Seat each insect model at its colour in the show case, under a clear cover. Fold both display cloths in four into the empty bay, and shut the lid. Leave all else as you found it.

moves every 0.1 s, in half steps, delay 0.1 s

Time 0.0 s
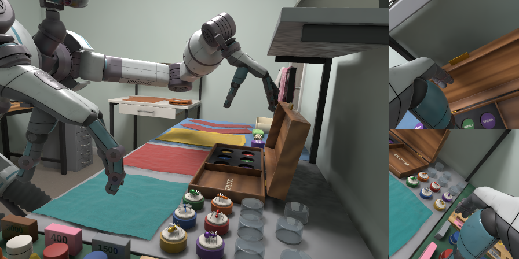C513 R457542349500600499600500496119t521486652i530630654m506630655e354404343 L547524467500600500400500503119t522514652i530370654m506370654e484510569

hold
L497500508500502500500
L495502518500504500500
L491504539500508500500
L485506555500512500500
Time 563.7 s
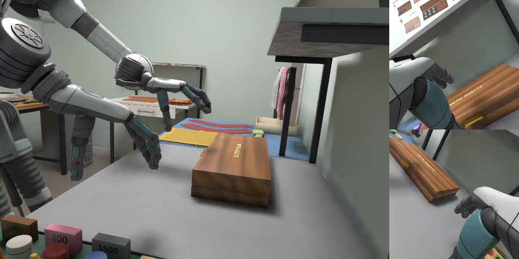C513 R467547375517598504595483526119t521486652i530629654m506630655e361442295 L497538467549586489416550519119t522514652i530370653m506370655e428501592

hold
hold
hold
hold
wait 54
done
